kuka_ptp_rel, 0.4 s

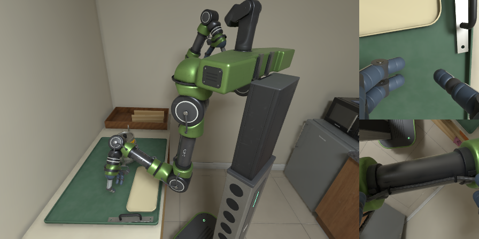R joints -5 80 126 -4 115 2, 275 -196 1513, 0 0 -100, 100 0 0, 126, tips 0 -75 146, 12 74 147, -12 74 147. L joints 27 -1 118 -44 -113 -104, 362 439 961, 1 0 -100, -52 86 -1, 34, tips 0 26 145, 12 -25 147, -12 -25 147. Torso joints 699. Base. Camera -289 667 1697, 61 -63 -48, -71 -70 3

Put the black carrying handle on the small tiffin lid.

R: PTP_REL {A1 0.01, A2 -0.06, A3 -0.07, A4 0.00, A5 0.10, A6 -0.02}
L: PTP_REL {A1 9.87, A2 -9.89, A3 3.48, A4 1.34, A5 4.48, A6 5.24}
L: GRIP(34.3)
